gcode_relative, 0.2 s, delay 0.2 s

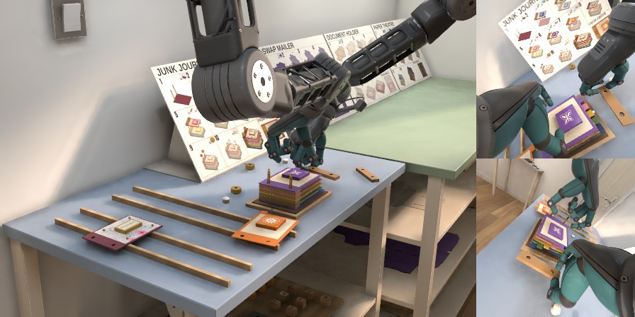R 210 -176 25, 0 0 -100, -6 100 0, 7, tips 17 31 106, 18 62 108, 7 44 68, -10 40 60. L 151 -62 84, -11 -5 -99, -95 -28 12, 33, tips 16 -14 109, 16 -81 110, 6 -44 67, -10 -42 59. Base. Camera -704 787 496, 74 -60 -32, -63 -78 0

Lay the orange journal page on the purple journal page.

T1 G91 G1 X-7.5 Y34.0 Z21.0 A-0.1 B-0.1 C2.4 S0.0
T1 M100 (middle) 0.0 0.0 -1.6
T1 M100 (ring) 0.0 0.5 -1.0
T2 G91 G1 X-23.6 Y37.6 Z-5.8 A0.6 B-1.5 C1.6 S33.1
T2 M100 (middle) 0.0 0.1 1.3
